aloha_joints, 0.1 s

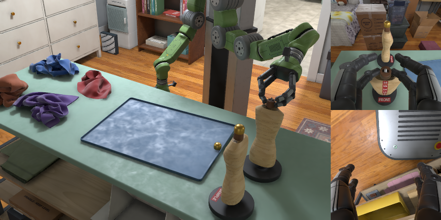R joints -8 -68 67 53 163 61 82, 179 -183 511, 0 0 -100, 0 100 0, 126, tips 18 -74 147, 18 74 147, -18 74 147, -18 -74 147. L joints 84 6 76 41 81 -102 75, 330 748 1061, 80 34 -50, 40 -92 0, 35, tips 18 26 147, 18 -26 147, -18 -19 145, -18 18 145. Torso joints 623. Base. Camera 1092 1442 1627, -42 -74 -52, -86 50 -1
[1.463, 0.108, 1.323, 0.708, 1.415, -1.786, 1.301, 0.28, 0.018, 0.026, 0.147, 0.018, -0.026, 0.147, -0.018, -0.019, 0.145, -0.018, 0.018, 0.145, -0.143, -1.180, 1.175, 0.920, 2.853, 1.072, 1.425, 1.00, 0.018, -0.074, 0.147, 0.018, 0.074, 0.147, -0.018, 0.074, 0.147, -0.018, -0.074, 0.147, 0.623, 0.000, 0.000, 0.000]

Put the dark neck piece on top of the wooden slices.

[1.462, 0.102, 1.318, 0.712, 1.413, -1.779, 1.292, 0.28, 0.018, 0.025, 0.147, 0.018, -0.026, 0.147, -0.018, -0.009, 0.142, -0.018, 0.009, 0.142, -0.143, -1.180, 1.175, 0.920, 2.853, 1.072, 1.424, 1.00, 0.018, -0.074, 0.147, 0.018, 0.074, 0.147, -0.018, 0.074, 0.147, -0.018, -0.074, 0.147, 0.623, 0.000, 0.000, 0.000]
